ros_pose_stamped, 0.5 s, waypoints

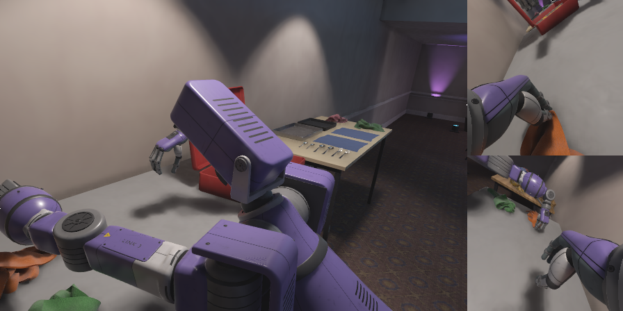R 558 -285 183, 4 8 -100, 53 84 9, 37, tips 15 21 124, 21 72 125, 4 73 126, -12 72 122. L 691 56 22, 0 0 -100, -8 100 0, 0, tips 15 -37 124, 22 -50 126, 5 -49 125, -13 -47 122. Base. Camera -57 602 604, 37 -88 -31, -91 -41 9
right_pose: {position: {x: 0.5581, y: -0.2849, z: 0.1833}, orientation: {x: 0.276, y: 0.960, z: 0.043, w: 0.010}}
right_gripper: {position: 0.0366}
right_thumb: {thumb_x: 0.0149, thumb_y: 0.0210, thumb_z: 0.1245}
right_index: {index_x: 0.0213, index_y: 0.0725, index_z: 0.1253}
right_middle: {middle_x: 0.0043, middle_y: 0.0727, middle_z: 0.1257}
right_ring: {ring_x: -0.0120, ring_y: 0.0725, ring_z: 0.1218}
left_pose: {position: {x: 0.6906, y: 0.0557, z: 0.0224}, orientation: {x: -0.040, y: 0.999, z: 0.001, w: 0.001}}
left_gripper: {position: 0.0000}
left_thumb: {thumb_x: 0.0155, thumb_y: -0.0371, thumb_z: 0.1244}
left_index: {index_x: 0.0218, index_y: -0.0504, index_z: 0.1257}
left_middle: {middle_x: 0.0049, middle_y: -0.0489, middle_z: 0.1249}
left_ring: {ring_x: -0.0125, ring_y: -0.0468, ring_z: 0.1217}
base: {forward: 0.0000, left: 0.0000, turn_left: 0.000}

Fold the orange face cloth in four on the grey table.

right_pose: {position: {x: 0.5579, y: -0.2847, z: 0.1836}, orientation: {x: 0.276, y: 0.960, z: 0.043, w: 0.010}}
right_gripper: {position: 0.0367}
right_thumb: {thumb_x: 0.0147, thumb_y: 0.0209, thumb_z: 0.1244}
right_middle: {middle_x: 0.0043, middle_y: 0.0726, middle_z: 0.1257}
right_ring: {ring_x: -0.0119, ring_y: 0.0718, ring_z: 0.1218}
left_pose: {position: {x: 0.6831, y: 0.0564, z: 0.0763}, orientation: {x: -0.040, y: 0.998, z: -0.041, w: 0.003}}
left_thumb: {thumb_x: 0.0224, thumb_y: -0.0826, thumb_z: 0.0961}
left_index: {index_x: 0.0181, index_y: -0.0226, index_z: 0.1094}
left_middle: {middle_x: 0.0050, middle_y: -0.0353, middle_z: 0.1168}
left_ring: {ring_x: -0.0125, ring_y: -0.0474, ring_z: 0.1216}
base: {forward: 0.0001, left: -0.0001, turn_left: 0.000}
